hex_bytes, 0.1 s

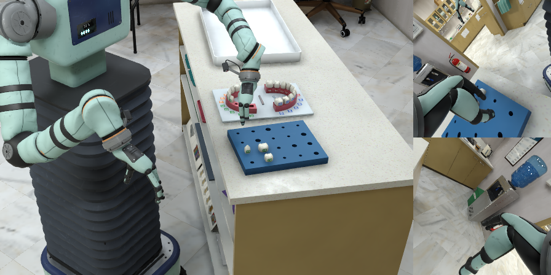R -146 793 950, -1 100 0, 81 1 -59, 81, tips 13 -10 103, 18 89 104, 3 90 105. L 107 908 1417, -1 100 2, 8 -2 100, 14, tips 13 -20 104, 13 -57 106, 6 -37 62. Base. Camera 999, 0 57 82, 100 0 0

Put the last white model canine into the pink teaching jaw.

8008008008008008000008008008008008008008008008007E46E18097FC80A6D9D70800800800800800800800800800800800800
